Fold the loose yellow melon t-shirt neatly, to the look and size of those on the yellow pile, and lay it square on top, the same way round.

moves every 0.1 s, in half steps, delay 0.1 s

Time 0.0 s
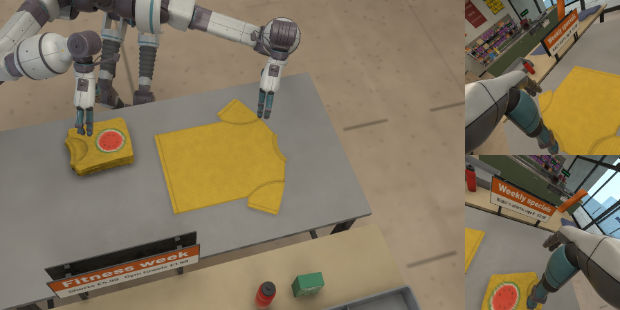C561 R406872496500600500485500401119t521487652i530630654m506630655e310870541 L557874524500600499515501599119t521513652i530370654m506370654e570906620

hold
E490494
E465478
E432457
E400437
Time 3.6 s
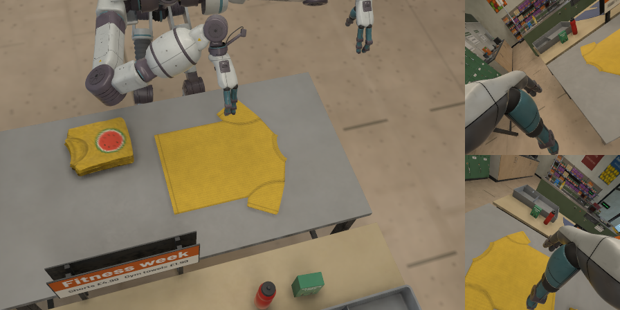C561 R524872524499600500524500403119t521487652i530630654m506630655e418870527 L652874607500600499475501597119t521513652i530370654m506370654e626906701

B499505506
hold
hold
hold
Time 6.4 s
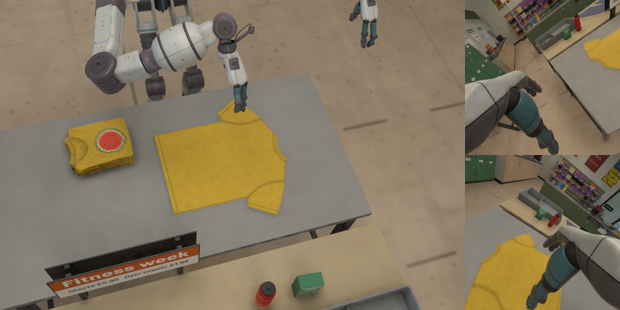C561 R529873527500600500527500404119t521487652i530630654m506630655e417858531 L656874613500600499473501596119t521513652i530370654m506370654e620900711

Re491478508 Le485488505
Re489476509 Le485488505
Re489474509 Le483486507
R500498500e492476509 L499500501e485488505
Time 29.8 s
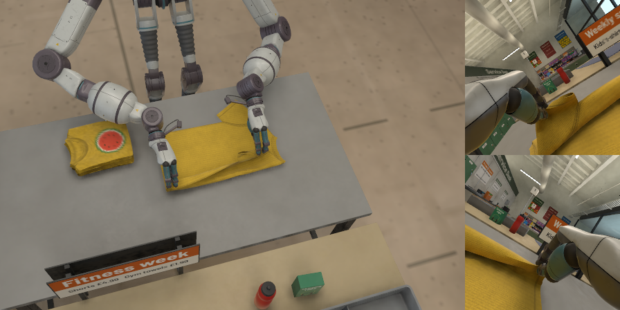C561 R474937466518577438521436426000t521547653i531562655m506561655e355896568 L558925500518577438479564574000t520451654i530433656m505437655e581931659

R502498494 L506482481
R502498494 L508480479
R502498494 L509478477
R502498494 L507478477
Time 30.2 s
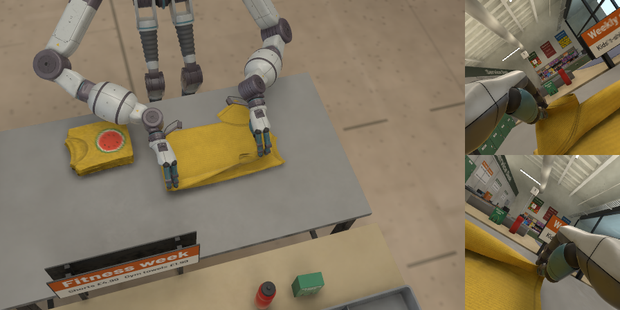C561 R474936465518576438521436426000t521547653i531562655m506561655e356896567 L559921496518577438479564574000t520451654i530433656m505437655e582929655

R500498492 L507476477
R500498492 L507476475
R502498494 L507478475498500499500e505486474
R504498495 L507476477
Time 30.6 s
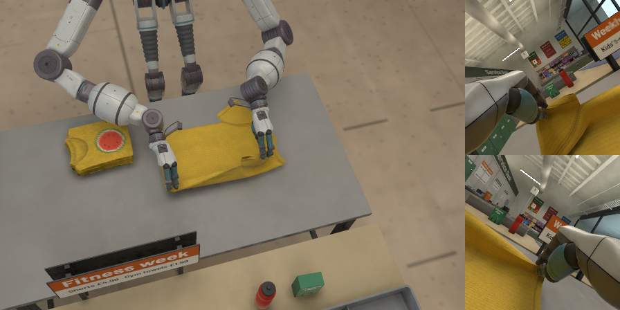C561 R475936463518577438521436426000t521547653i531562655m505561655e356896567 L561916491518577438479564574000t520451654i530433656m505437655e583927649

R502498494e502490492 L506478479
R502498494e502490492 L506480479
Re501496496 L506482481
R501500496 L505482483
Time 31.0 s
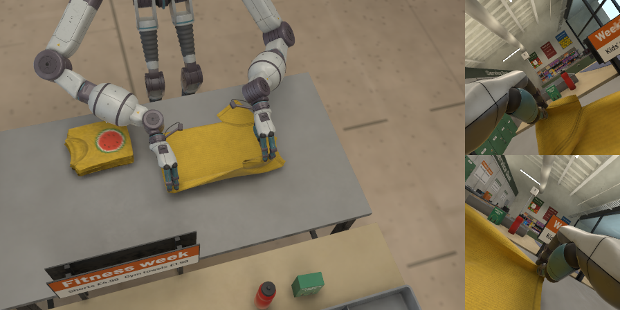C561 R475935462518576438521436426000t521547653i531562655m505561655e357895565 L562912486518576438479565573000t520451654i530433656m505437655e583924644

R501498496 L504484485
R501498496 L504486487
L504492493
hold
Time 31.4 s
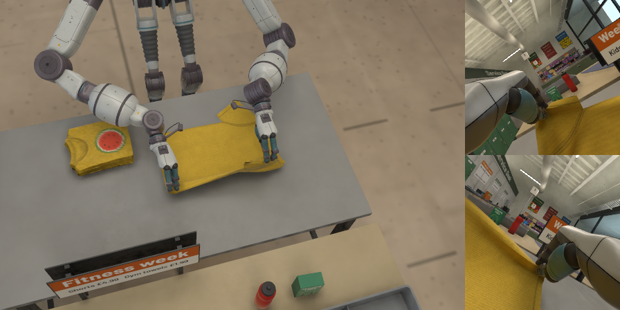C561 R475935461518577438521436426000t521547653i531562655m505561655e357895565 L563909483518576438479565573000t520451654i530433656m505437655e584922640

hold
hold
hold
hold
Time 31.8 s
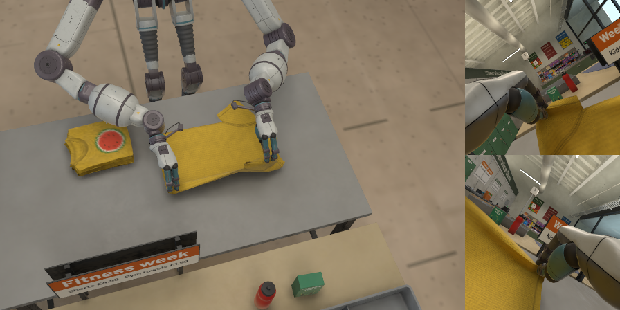C561 R475935461518577438521436426000t521547653i531562655m505561655e357895565 L563909483518576438479565573000t520451654i530433656m505437655e584922640

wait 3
R499500502 L498504506
R499500504 L495510511
R497500503499500502500 L493514517
R496500505 L494514519
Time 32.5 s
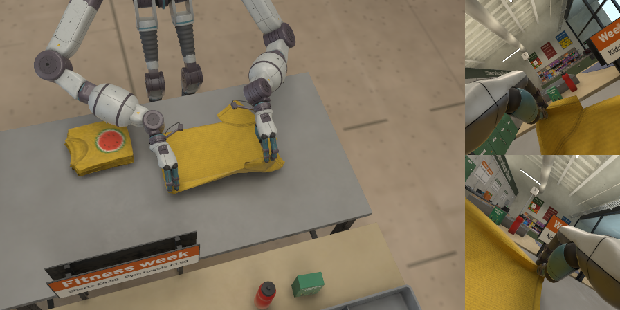C561 R475935462518577438521436426000t521547653i531562655m505561655e357895565 L563910484518576438479565573000t520451654i530433656m505437655e584923641

R496500505 L494516519
R498502506 L494520521
R498502506 L493520523
R496502507 L493522525
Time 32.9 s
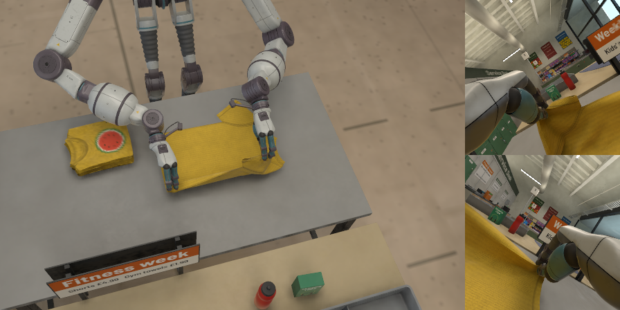C561 R475936463517577438521436426000t521547653i531562655m505561655e356895566 L561913488518576438479565573000t520451654i530433656m505437655e583925646

R495502509 L490524526e501508525
R496504507 L490524526502500501500
R498506508 L492526527
R498506508 L492528527
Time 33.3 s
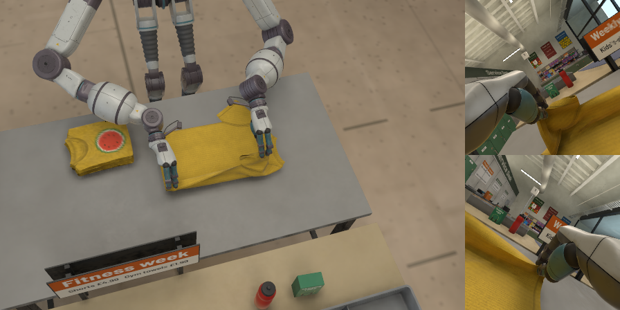C561 R474936465517576438521436427000t521547653i531562655m505561655e355895567 L559918494518577438479564574000t520451654i530433656m505437655e583927651

R498506508 L492530529
R498506508 L492528529
R498506508 L494530527
R498506508 L492530527
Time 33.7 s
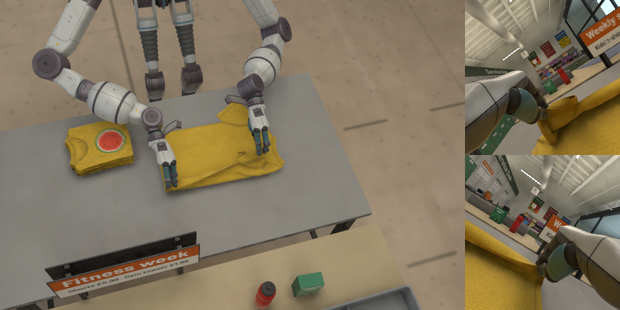C561 R474937466517577438521436426000t521547653i531562655m505561655e355896568 L558924500517577438479564574000t520451654i530433656m505437655e582930658

R498506508 L493530525
R498506508 L493528525
R498506506 L493524525
R498506506 L492524527e496508528
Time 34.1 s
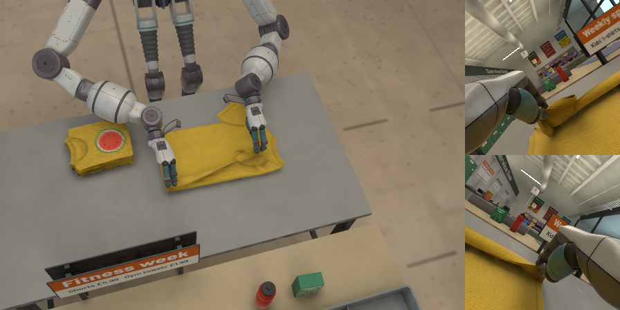C561 R473939468517577438521436426000t521547653i531562655m505561655e354897569 L556931506517577438479564574000t520451654i530433656m505437655e580933665

R498506506 L493522525e497506526
R498506506 L493520523e495506526
R499504504 L492516521e493506523
R499504504 L492514521e496506522
